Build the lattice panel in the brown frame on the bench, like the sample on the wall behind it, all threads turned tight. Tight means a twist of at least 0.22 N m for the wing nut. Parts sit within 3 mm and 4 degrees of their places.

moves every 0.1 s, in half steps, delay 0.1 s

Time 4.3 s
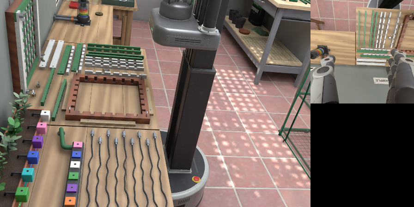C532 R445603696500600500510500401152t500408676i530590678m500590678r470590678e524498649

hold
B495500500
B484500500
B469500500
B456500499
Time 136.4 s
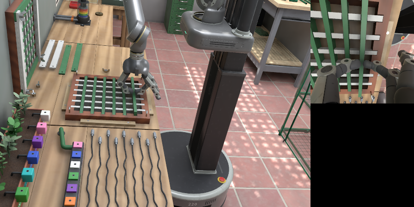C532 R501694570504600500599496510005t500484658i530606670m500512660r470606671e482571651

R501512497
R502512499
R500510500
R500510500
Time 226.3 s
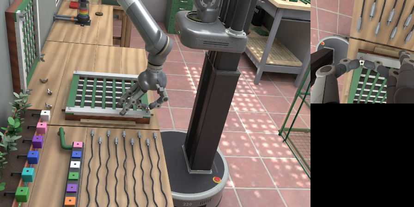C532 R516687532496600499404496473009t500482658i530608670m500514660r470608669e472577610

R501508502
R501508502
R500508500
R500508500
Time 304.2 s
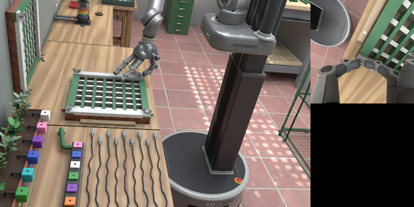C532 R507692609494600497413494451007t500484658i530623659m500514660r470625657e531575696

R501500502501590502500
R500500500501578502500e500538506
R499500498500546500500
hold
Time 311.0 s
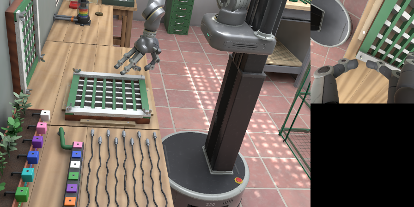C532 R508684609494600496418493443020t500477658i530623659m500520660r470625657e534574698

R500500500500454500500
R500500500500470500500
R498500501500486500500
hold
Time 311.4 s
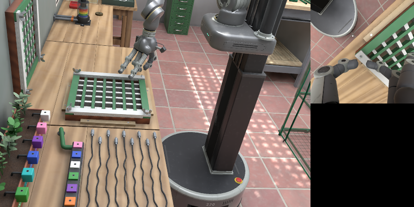C532 R508684609496600495440493421020t500477658i530623659m500520660r470625657e534569697

R500500500
hold
Rt500501500m500499500
R500502500
R499504498
R499506498
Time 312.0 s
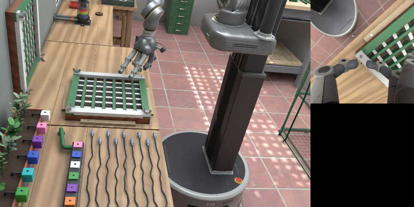C532 R508684609496600495439493421019t500478658i530623659m500520660r470625657e534569697

R500508500
R500510500
R500512500
R500512500
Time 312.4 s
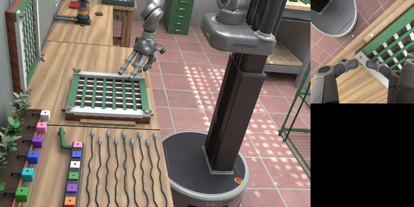C532 R508686609496600495439493421018t500478658i530623659m500519660r470625657e533570696

R500512500e500516504
R500516500e497518503
R500516500t500504500m500496500
R500514500t500505500m500495500
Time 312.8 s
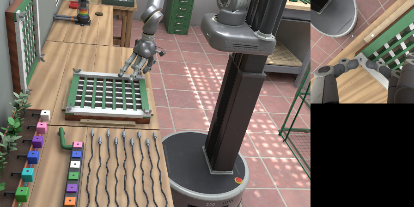C532 R508689609496600495439493421018t500478658i530623659m500519660r470625657e532573697

R500510500t500501500m500499500
R500506500500508500500t500502499i500500499m500496498r500498502
R500502500500518500500t500502500i500502498m500499500r500500501
R500500500500530500500t500503498i500501499m500494497r500498502
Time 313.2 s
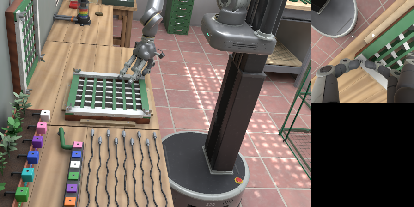C532 R508692609496600495437493422012t500481658i530623659m500516660r470625657e532575696

R500500500500542500500t500507496i500499501m500488494r500495504
R500500500500546500500t500501500i500503497m500498500r500500499e504526509
R500500500500542500500i500505496m500504503r500504496
R500500500500526500500t500498502m500507504r500503497
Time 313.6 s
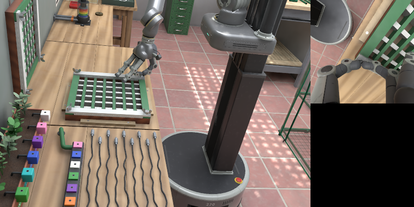C532 R508692609495600496418493444000t500485656i530620661m500509656r470618663e532579697

Rm500504502r500503497
Rr500503497
Rr500503497
R502500499500506500500
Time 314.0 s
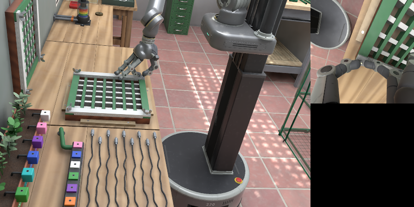C532 R507692609494600497412493454008t500484658i530625657m500514660r470617664e532581698

R500500500500542500500
R501500502500580500500r500505495e503540507
R501500502500588500500r500506495
R500500500500578500500e501544504
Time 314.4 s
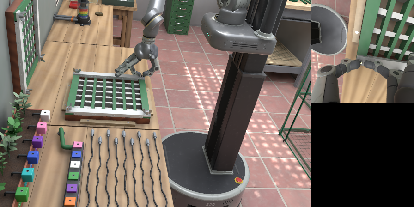C532 R508692609494600499402494484008t500483658i530625657m500514660r470615665e532585699

R500502500500546500500
R500500500501514502500r500505496
Rr500505496
Rr500505496
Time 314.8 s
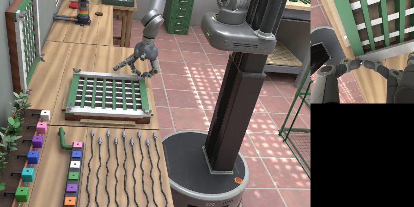C532 R508692609493600501403493522008t500483658i530625657m500514660r470618663e533591699

R499500498500506500500r500504496
R500500500500542500500r500503497
R500500500500578500500e503544501
R501500502500588500500
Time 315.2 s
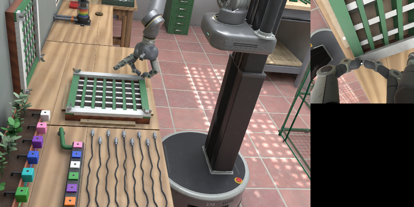C532 R508692609493600502407493535008t500483658i530625657m500514660r470623658e533592699

R501500502500578500500
R500500500500546500500
hold
R500500500500502500500
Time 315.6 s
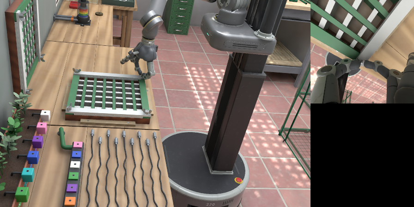C532 R508692609496600505439493579008t500483658i530625657m500514660r470624657e534601699

hold
hold
R500500500500540500500e504526499
R500500500500582500500
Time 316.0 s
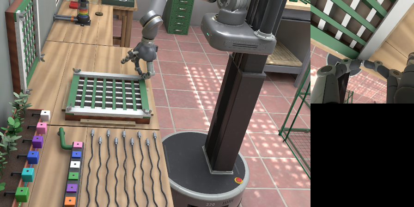C532 R508692610496600505443493582008t500483658i530625657m500514660r470624657e534601699

R502500499500590500500e509554496
R502500499502578499500
R502500499502546499500
R500500500
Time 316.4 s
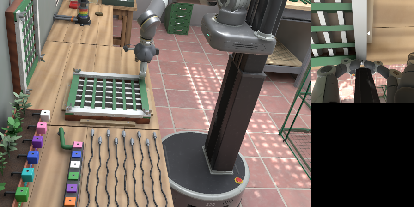C532 R508692609500600507502493600008t500483658i530625656m500514660r470624657e536612699

hold
R500500500500500500500
hold
R500500500500504500500
R500500500500532500500
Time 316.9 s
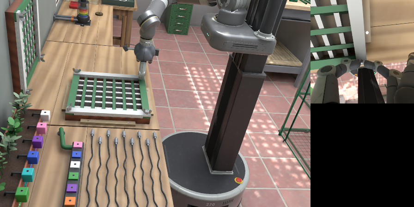C532 R508692609501600507504493600008t500483658i530625657m500514660r470624657e536612699

R500500500500562500500e517546500
R502500499500570500500
R502500499500562500500
R500502500500538500500
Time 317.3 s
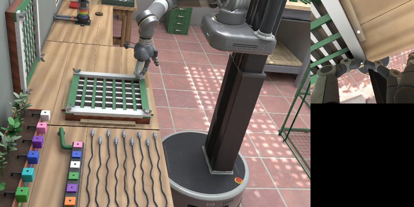C532 R508692609503600506542493591008t500483658i530625656m500514660r470624657e538620698

hold
hold
hold
R500500500500514500500
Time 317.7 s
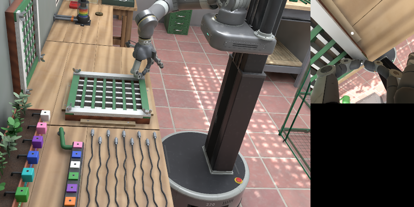C532 R508692609504600505556493582008t500483658i530625657m500514660r470624657e540623698

R500500500500528500500e504508500
R500498500500520500500
hold
R502500499
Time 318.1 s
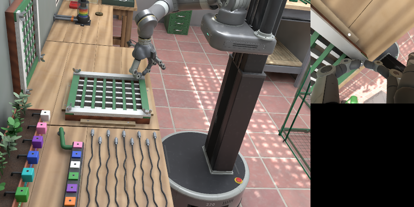C532 R508692609505600505567493574008t500483658i530625656m500514660r470624657e540624698

hold
R500500500500498500500t500496500m500504500
R500500500500488500500t500494500m500506500
R500500500500478500500
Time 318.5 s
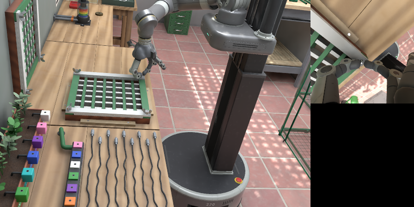C532 R508692609505600505566493574009t500483658i530625657m500515660r470624657e540624698

R500494500500478500500
R500488500500482500500
R500476500500488500500
R500466500500492500500
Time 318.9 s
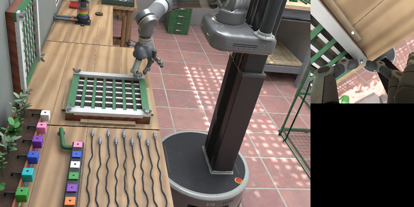C532 R508691609504600506554493584019t500478658i530625657m500520660r470624657e539620699

R500470500500488500500
R500480500500478500500
R498490501500460500500
R500498500500442500500e490464502
